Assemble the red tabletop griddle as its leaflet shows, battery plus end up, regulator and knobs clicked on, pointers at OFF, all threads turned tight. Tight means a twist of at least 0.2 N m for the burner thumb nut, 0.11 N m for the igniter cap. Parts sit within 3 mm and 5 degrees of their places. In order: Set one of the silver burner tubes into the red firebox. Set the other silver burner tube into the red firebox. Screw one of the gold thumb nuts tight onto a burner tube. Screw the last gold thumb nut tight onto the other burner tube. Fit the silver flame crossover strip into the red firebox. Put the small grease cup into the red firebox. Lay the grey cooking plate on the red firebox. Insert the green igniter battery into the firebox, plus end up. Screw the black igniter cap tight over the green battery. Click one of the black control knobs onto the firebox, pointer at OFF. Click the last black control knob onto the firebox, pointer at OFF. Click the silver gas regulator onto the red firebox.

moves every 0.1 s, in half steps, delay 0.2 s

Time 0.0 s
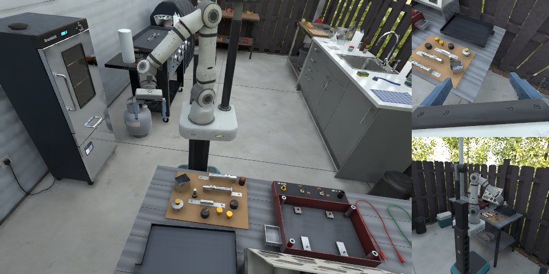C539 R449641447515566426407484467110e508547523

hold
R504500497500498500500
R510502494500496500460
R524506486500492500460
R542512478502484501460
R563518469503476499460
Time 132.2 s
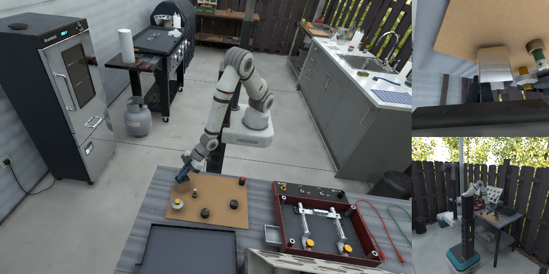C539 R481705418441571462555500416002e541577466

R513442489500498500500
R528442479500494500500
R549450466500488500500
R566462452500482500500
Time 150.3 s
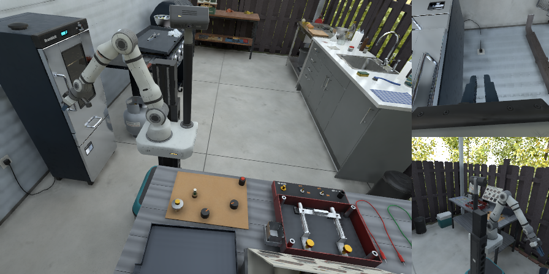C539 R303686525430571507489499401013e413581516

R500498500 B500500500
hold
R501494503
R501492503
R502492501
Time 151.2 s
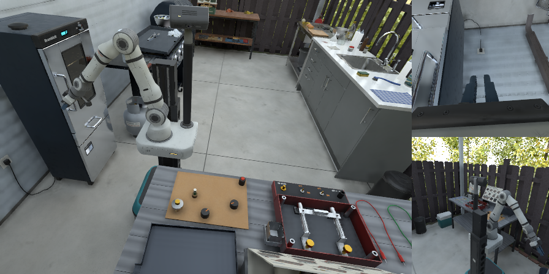C539 R303684526430571507489499401013e414581516

R497488494500500500500
R497490494499500502500
R497492494
R498492495500498500500
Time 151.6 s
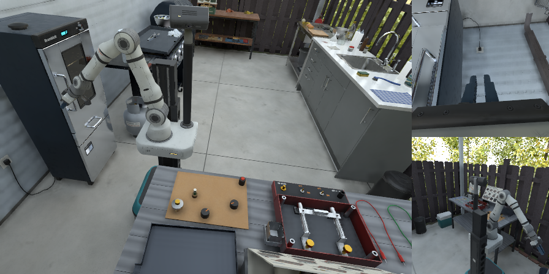C539 R302681525429570506490498401013e416580516

R500494496498498499500
R501496498
R501496498
R503496499
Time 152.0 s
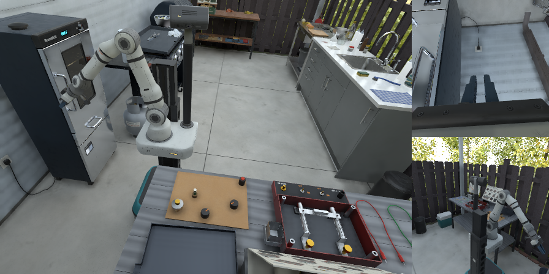C539 R302680524429570505491497400013e416580516

R503496502501500498500
R503496504502500497500
R503494499503500499500
R508490486503498502540
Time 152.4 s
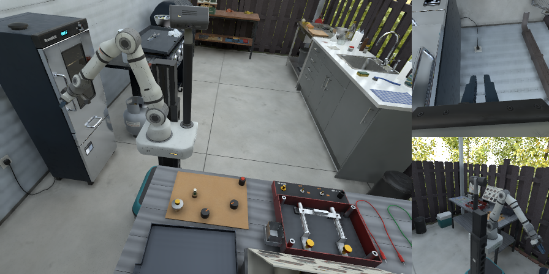C539 R303679524429570504491497400013e417580516

R517482452505486507540
R527476423505476512540
R534480411503470515540e544492490
R536486410500466516540e532484493
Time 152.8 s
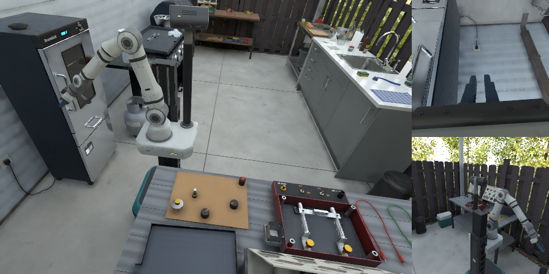C539 R305676517427568502497500400023e424580514

R547494375500452521540
R568506334500438521540
R577500330503436520540
R563502368506446517540
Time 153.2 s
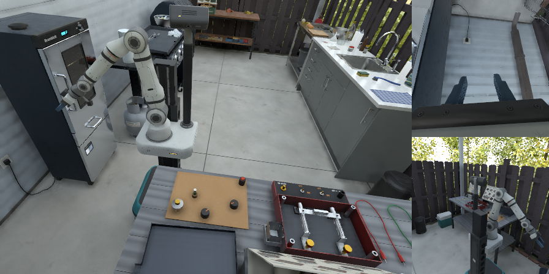C539 R310673506422562494512504401055e428578513

R552504387509450517537
R557502385509448517500
R562500386506446517500
R563502387504446518500
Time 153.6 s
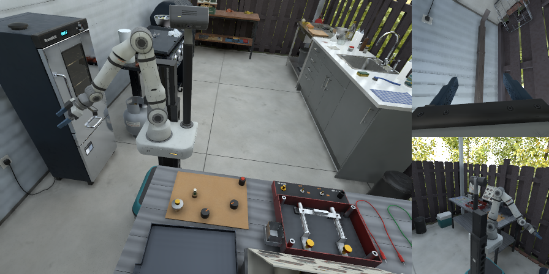C539 R326673471424551460554515417095e434577511

R565502388504446518500
R568500387502446517500
R570500388499446518500
R573500390498446520500
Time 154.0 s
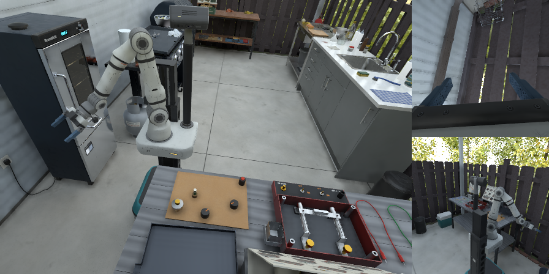C539 R340673447439544434579527445110e432577508

R578500390496446519500
R578498393495446518500
R579498395492446518500
R580500398490446517500
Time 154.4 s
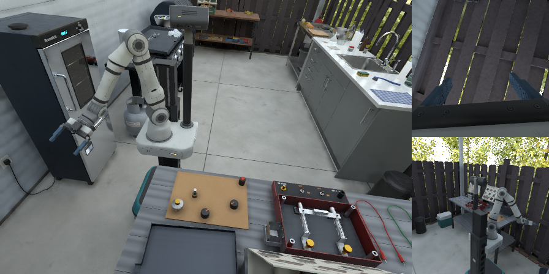C539 R355674425461538416589537474110e427578504

R582500399488446516500
R582498402486446517500
R582498406482446515500
R580498410482448515500
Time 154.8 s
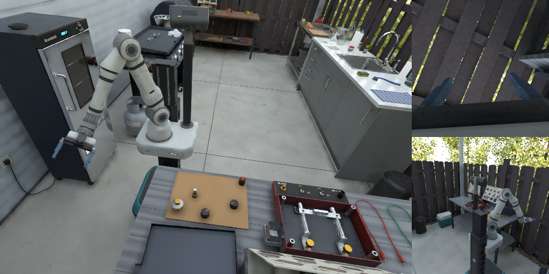C539 R375673400497528404586549511110e418583491

R579498411480448516500
R583498413477448517500
R583498413473448515500
R572498425474454513500
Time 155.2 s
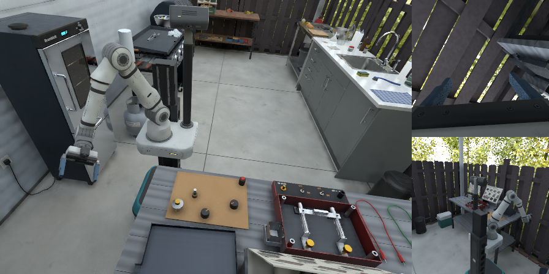C539 R393673381532517407571561535110e411590475

R540500458484474507500
R511498488494492503500
hold
hold
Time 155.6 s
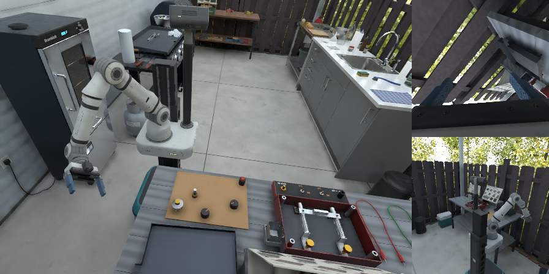C539 R406673368555508417555571543110e408597465

hold
R534496464484478507500
R571496430469454515500
R587502414462446518500
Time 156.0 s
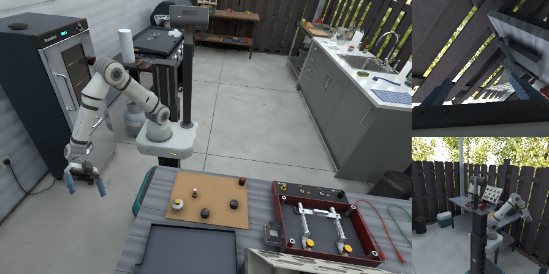C539 R406673368555508417555572543110e408597465

R585500422460446519500
R585502426455444519500
R582514427453444519500
R576526435454450518500
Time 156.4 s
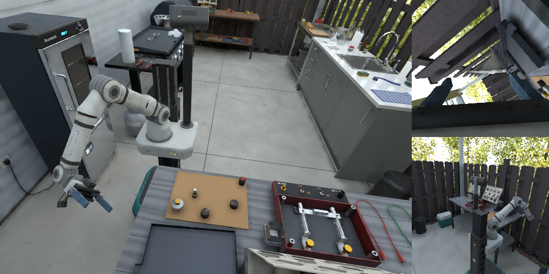C539 R425672351584498446525590535110e408617442

R566536448456456517500
R550544464465466513500
R535548478475478509500
R517536491486488504500
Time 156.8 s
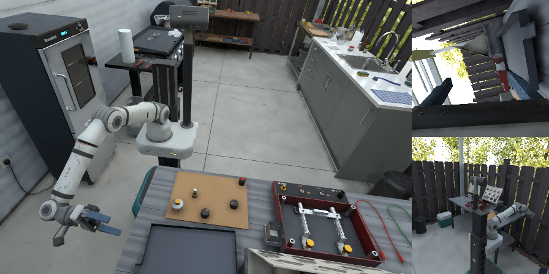C539 R439678339598498478505599512110e411636428

R505524498
R500512500
hold
hold
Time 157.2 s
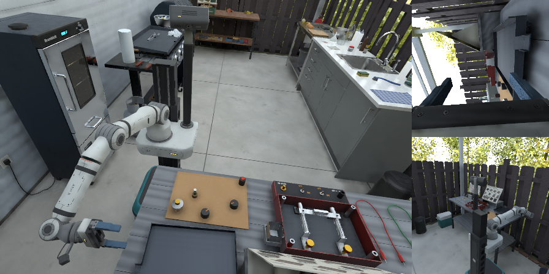C539 R444687336600500490500600500110e413649422

hold
R504508500
R509516500
R516526500500498500500
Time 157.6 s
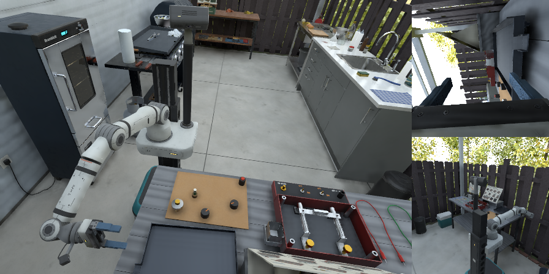C539 R444687336599500490500600500110e413649422

R521532500500496500500
R525538500
R525536500497498501500
R527534501497498501500
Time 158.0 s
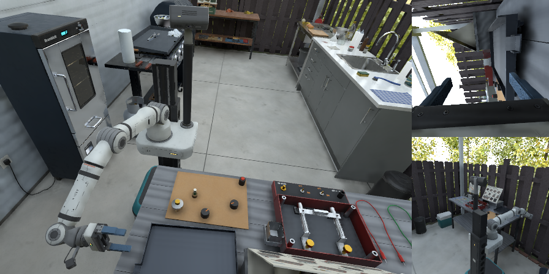C539 R449694335600500491500600501110e415653421

R528530499500498500500
R531518499
R533508498
R538500498
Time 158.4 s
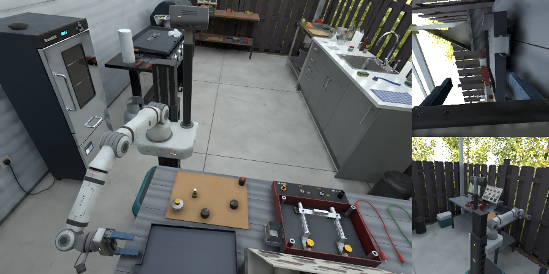C539 R454700335600500493500600500110e417657419

R540498497
R549498498
R554498498
R557498497
